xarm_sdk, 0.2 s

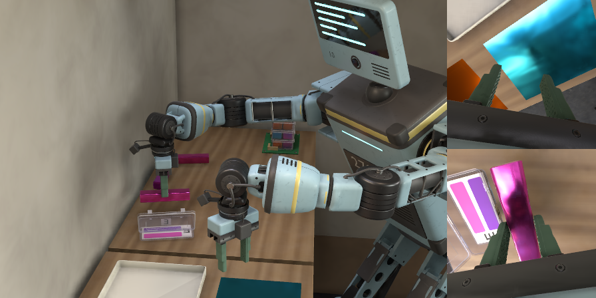R 598 -378 99, -1 0 -100, -37 -93 1, 35. L 658 165 158, -1 0 -100, -99 -17 1, 55. Base. Camera 1290 1313 950, -44 -82 -37, -88 47 0
right.set_servo_cartesian([598.1, -378.3, 99.1, 179.5, 0.6, -21.8])
right.set_gripper_position(267)
left.set_servo_cartesian([657.7, 165.4, 158.1, 179.5, 0.2, -80.1])
left.set_gripper_position(422)
base.move(0.0, 0.0, 0.0)

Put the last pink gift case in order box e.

right.set_servo_cartesian([599.3, -375.1, 99.2, 179.5, 0.3, -21.6])
right.set_gripper_position(249)
left.set_servo_cartesian([657.5, 165.3, 158.3, 179.5, 0.2, -80.1])
base.move(-0.1, -0.1, 0.0)
